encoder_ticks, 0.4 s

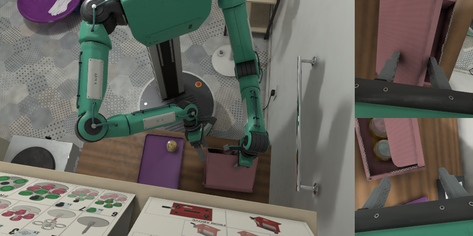R joints 76 25 -113 111 21 -71 -140, 575 -44 191, 67 9 -74, 71 -39 59, 84. L joints 38 3 -25 75 30 -103 89, 659 73 172, -2 -22 -97, -88 47 -9, 50. Torso joints 806. Base. Camera 870 -200 1380, -37 8 -92, 36 93 -6
2916,2337,761,3306,2287,1246,454,84,2478,2082,1764,2898,2394,876,3062,50,806,0,0,2048

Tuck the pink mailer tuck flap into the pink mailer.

2915,2418,734,3379,2242,1243,465,44,2329,2131,1794,3047,2390,1064,3009,49,806,0,0,2048
